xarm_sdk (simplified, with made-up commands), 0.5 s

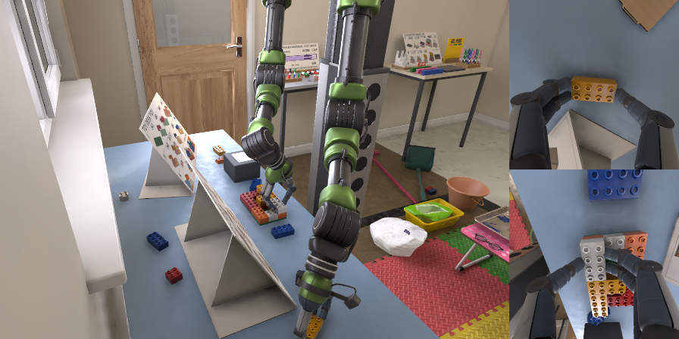R 279 201 48, -2 0 -100, 100 -1 -2, 25, tips 0 -22 144, 12 21 145, -12 21 145. L 423 614 25, 0 0 -100, 85 53 0, 61, tips 0 39 145, 12 -40 146, -12 -40 147. Base. Camera 740 1000 660, -37 -80 -47, -91 42 1
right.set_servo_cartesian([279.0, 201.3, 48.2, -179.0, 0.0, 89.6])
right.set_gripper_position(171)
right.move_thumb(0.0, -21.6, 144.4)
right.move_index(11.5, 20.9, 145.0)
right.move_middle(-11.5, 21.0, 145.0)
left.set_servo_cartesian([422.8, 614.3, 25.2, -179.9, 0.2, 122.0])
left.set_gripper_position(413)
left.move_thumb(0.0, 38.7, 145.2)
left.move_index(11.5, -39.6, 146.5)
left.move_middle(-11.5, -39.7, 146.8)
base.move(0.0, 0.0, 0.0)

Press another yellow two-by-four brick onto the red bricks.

right.set_servo_cartesian([278.5, 200.6, 35.1, -179.0, 0.0, 89.6])
right.set_gripper_position(73)
right.move_thumb(0.0, -1.3, 136.4)
right.move_index(11.5, 6.3, 140.5)
right.move_middle(-11.5, 6.3, 141.2)
left.set_servo_cartesian([423.4, 614.9, 24.6, -179.8, 0.2, 122.0])
left.set_gripper_position(292)
left.move_thumb(0.0, 13.9, 139.6)
left.move_index(11.5, -20.7, 143.5)
left.move_middle(-11.5, -20.6, 143.9)
base.move(0.1, 0.0, 0.0)
